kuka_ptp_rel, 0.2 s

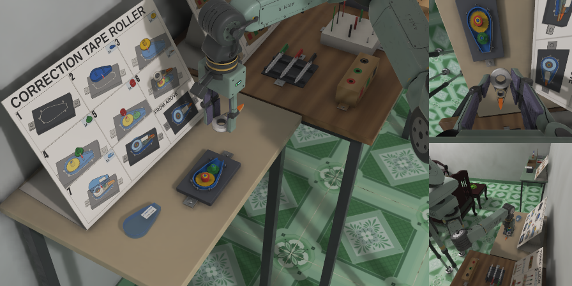R joints 41 110 -82 111 -69 90 -16, 647 139 865, 0 -1 -100, 100 -3 0, 40. Torso joints 553. Camera 61 898 1755, 44 -55 -71, -78 -62 -1

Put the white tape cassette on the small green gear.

PTP_REL {A1 -5.88, A2 0.50, A3 -0.47, A4 -0.28, A5 0.44, A6 -0.48, A7 2.06}
GRIP(37.2)
